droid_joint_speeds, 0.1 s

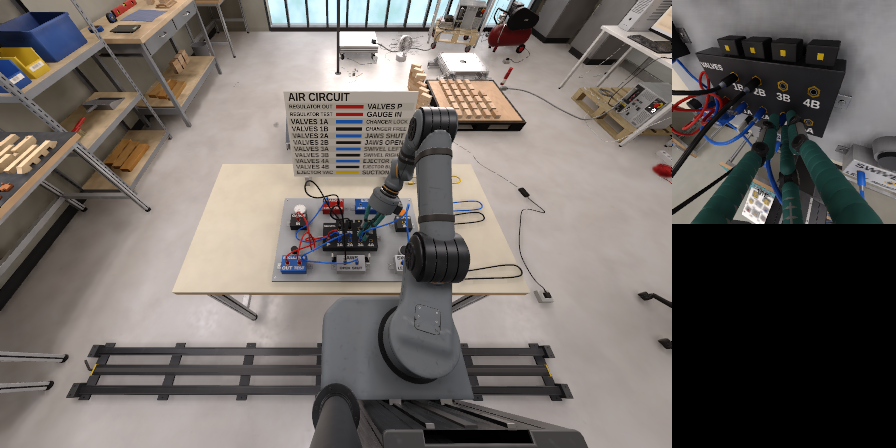R joints 17 -15 57 107 18 52 92, 457 58 62, -37 38 -85, 60 -60 -53, 15. Torso joints 852. Base. Head 0 57. Camera 9 169 841, 54 0 -84, 0 -100 0

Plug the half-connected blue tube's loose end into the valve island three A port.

[0.00, 0.00, -0.02, 0.02, 0.00, -0.01, 0.01, 0.77, 0.001, 0.000, 0.000, 0.00, 0.00, 0.00]
